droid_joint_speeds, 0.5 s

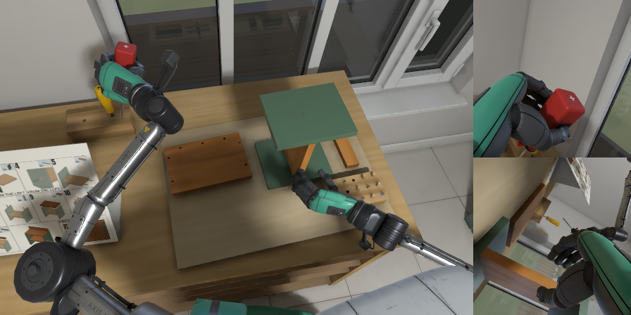R joints 43 51 -64 127 16 -18 -43, 466 23 143, 93 31 -20, -32 95 0, 45, tips 15 17 125, 21 77 126, 4 76 125, -12 77 122, -28 79 109. L joints 71 70 -54 104 5 -83 127, 609 488 342, 84 25 -48, 5 -92 -39, 37, tips 20 -19 125, 20 -71 126, 4 -70 126, -13 -69 121, -27 -65 109. Torso joints 279. Base. Camera 77 178 880, 50 4 -87, 10 -100 1

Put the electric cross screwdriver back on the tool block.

[0.00, 0.00, 0.00, 0.00, 0.00, 0.00, 0.00, 0.53, 0.000, 0.000, 0.000, 0.000, 0.000, 0.000, 0.000, 0.000, 0.000, 0.000, 0.000, 0.000, 0.000, 0.000, 0.000, -0.14, -0.12, 0.08, -0.62, -0.22, 0.14, 0.58, 0.77, 0.000, 0.000, 0.000, 0.000, 0.000, 0.000, 0.000, 0.000, 0.000, 0.000, 0.000, 0.000, 0.000, 0.000, 0.000, -0.001, 0.000, 0.000, 0.000]
